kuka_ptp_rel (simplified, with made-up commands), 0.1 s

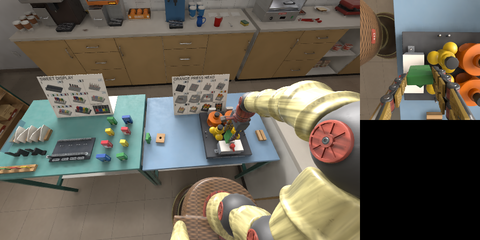R joints 9 -13 34 117 -1 41 72, 408 -65 232, 1 -2 -100, 98 18 0, 51. Torso joints 249. Base. Camera 43 195 926, 54 3 -84, 6 -100 0

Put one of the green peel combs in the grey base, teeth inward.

PTP_REL {A1 -3.02, A2 1.28, A3 0.10, A4 -1.17, A5 -0.05, A6 -0.15, A7 3.67}
GRIP(41.7)
